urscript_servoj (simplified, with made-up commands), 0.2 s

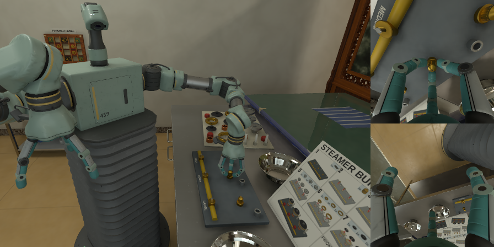R joints 107 56 -74 122 -119 141 108, 367 -265 317, 0 0 -100, 0 100 0, 142, tips 0 -82 147, 71 41 147, -71 41 147. L joints 78 55 -89 107 -130 100 144, 465 301 50, 0 0 -100, -55 84 0, 23, tips 0 19 146, 18 -10 146, -17 -10 146. Torso joints 351. Base. Camera 853 -349 641, -64 62 -45, 69 72 2
right: servoj([1.8654, 0.9715, -1.2888, 2.1300, -2.0849, 2.4600, 1.8766])
right: rq_move(0)
right: set_thumb([0.000, -0.082, 0.147])
right: set_index([0.071, 0.041, 0.147])
right: set_middle([-0.071, 0.041, 0.147])
left: servoj([1.3556, 0.9628, -1.5542, 1.8601, -2.2748, 1.7452, 2.5195])
left: rq_move(213)
left: set_thumb([0.000, 0.019, 0.146])
left: set_index([0.018, -0.010, 0.146])
left: set_middle([-0.017, -0.010, 0.146])
set_torso([0.351])
set_base([0.000, 0.000, 0.0000])

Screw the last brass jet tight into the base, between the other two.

left: servoj([1.3542, 0.9623, -1.5538, 1.8597, -2.2754, 1.7441, 2.5205])
left: rq_move(220)
left: set_thumb([0.000, 0.016, 0.146])
left: set_index([0.015, -0.008, 0.146])
left: set_middle([-0.014, -0.008, 0.146])
set_base([0.000, 0.000, -0.0003])
